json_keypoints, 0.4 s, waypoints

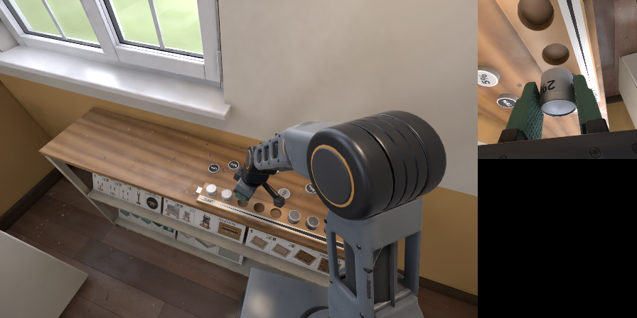R 391 265 94, 7 23 -97, -96 26 0, 35. Base. Camera 13 185 718, 62 16 -77, 25 -97 0
{"arm": {"points": [383.0, 237.1, 210.1, 417.4, 257.7, 93.7, 364.7, 272.0, 93.5]}, "base": [0.0, 0.0, 0.000]}

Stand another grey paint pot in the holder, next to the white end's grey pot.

{"arm": {"points": [384.8, 236.9, 172.2, 413.8, 259.0, 55.7, 371.1, 270.8, 55.8]}, "base": [0.3, 0.0, 0.000]}
